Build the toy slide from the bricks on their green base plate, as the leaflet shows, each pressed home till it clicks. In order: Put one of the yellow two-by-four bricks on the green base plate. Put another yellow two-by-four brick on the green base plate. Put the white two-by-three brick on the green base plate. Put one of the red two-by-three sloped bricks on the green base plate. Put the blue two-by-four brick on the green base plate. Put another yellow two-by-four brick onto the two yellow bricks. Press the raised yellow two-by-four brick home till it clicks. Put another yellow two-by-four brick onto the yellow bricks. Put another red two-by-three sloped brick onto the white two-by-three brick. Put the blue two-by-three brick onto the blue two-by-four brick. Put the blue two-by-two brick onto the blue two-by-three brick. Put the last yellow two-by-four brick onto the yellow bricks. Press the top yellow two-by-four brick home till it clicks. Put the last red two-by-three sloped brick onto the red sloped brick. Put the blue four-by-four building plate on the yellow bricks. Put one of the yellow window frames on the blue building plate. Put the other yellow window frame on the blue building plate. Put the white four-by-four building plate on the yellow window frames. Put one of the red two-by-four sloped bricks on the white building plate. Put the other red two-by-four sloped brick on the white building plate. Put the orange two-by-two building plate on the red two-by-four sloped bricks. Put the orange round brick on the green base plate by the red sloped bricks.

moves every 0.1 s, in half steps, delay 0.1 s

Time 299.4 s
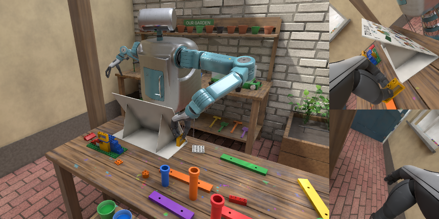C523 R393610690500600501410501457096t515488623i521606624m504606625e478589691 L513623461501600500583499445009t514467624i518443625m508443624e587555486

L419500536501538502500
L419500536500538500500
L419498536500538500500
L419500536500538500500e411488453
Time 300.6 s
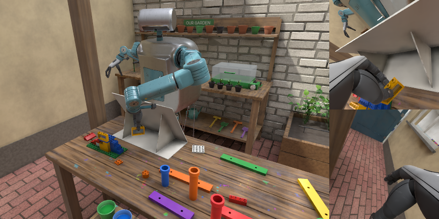C523 R393610690500600501410501457096t515488623i521606624m504606625e478589691 L462623484500600500514500401009t515467624i522443625m502444624e531552463

L419500534500538500500t503462480i498514494e383504522
L420500534500538500500i497510496m500518490e388506531
L421500536501538502500t508465482i495506498m500522488e393510540
L419500536499540503500i496510496m498525486
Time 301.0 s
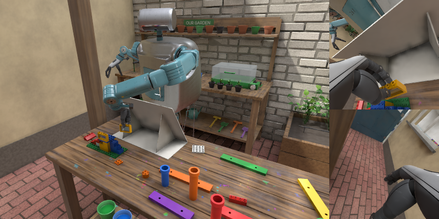C523 R393610690500600501410501457096t515488623i521606624m504606625e478589691 L446623491501600500486500401008t509463622i526444625m508438627e507553467

L419500536498538501500t510467484i496513495
L421506536498538501500i495517493m502519490
L428518531498536501500i495517493m501520490
L443532526498532501500
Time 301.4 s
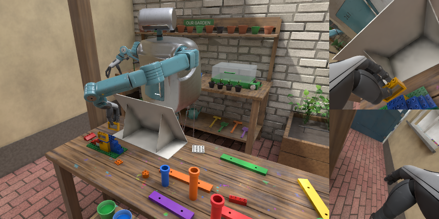C523 R393610690500600501410501457096t515488623i521606624m504606625e478589691 L429624499500600500459500409009t514464623i525441626m504440626e485557480

L467538515500522500500i496518492m499521489
L487536504500512500500i496517493m494525485
L497526499
L499514498498502501500t508465482i495514494m495524486
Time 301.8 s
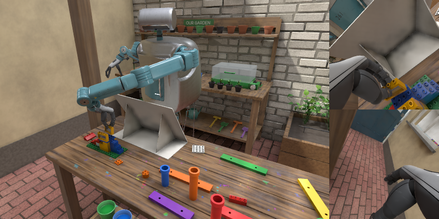C523 R393610690500600501410500457096t515488623i521606624m504606625e478589691 L423631502500600500446500416009t513465623i526443625m508440626e472564495

Lm499520489
hold
Li496518493m501516492
Lt506464481i496520492m504510495
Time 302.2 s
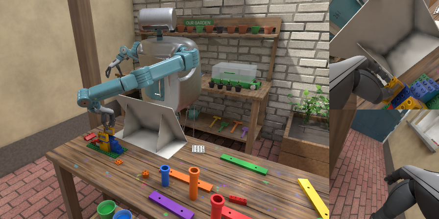C523 R393610690500600500410500457096t515488623i521606624m504606625e478589691 L423632501500600500446500416009t516466624i524440626m501443624e471565496

hold
Lt504465482m500517491
Li497522491
L498502501502502499500i497523490m498519489
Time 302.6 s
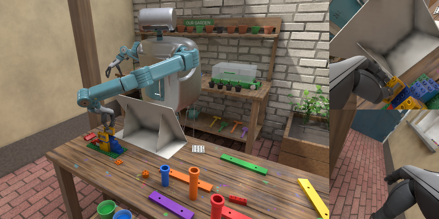C523 R393610690500600500410500457096t515488623i521606624m504606625e478589691 L423632501500600500446500416009t518464623i522440626m509441625e471565496

L497502499503508495500t502466483i498521491m495521488
L498500501504512492500i499522490
L501498504505508494500t500465482m497518490
Li496517493m498517491
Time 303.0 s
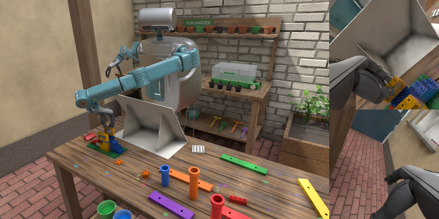C523 R393610690500600500410500457096t515488623i521606624m504606625e478589691 L422632501503600502441504419009t518466624i526442626m507443624e467567504

L502500499499502498500i495514494m499516491
Lt503463481m502513494
Li496516493m502512494
Lm498519490
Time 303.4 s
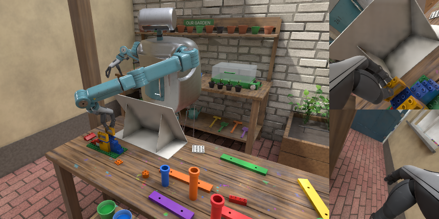C523 R393610690500600500410500457096t515488623i521606624m504606625e478589691 L423632502504600502441504420009t516465624i525441626m507441625e465569508

hold
L499500498503494501500t504465482m501518490e502500487
L499502498508486504500m502516492e517500461
L499504496509482503500m500518490e521502460
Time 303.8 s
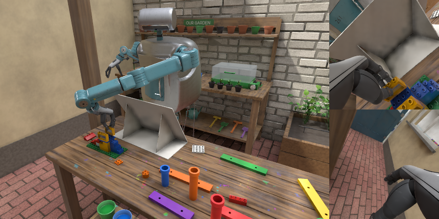C523 R393610690500600500410500457096t515488623i521606624m504606625e478589691 L423632502504600504443505418009t515465623i526442625m508440625e465569508

L499508498m497522488
L500510500503496501500i495516494m498521489
L500510500m499519490
L502508499e488510527
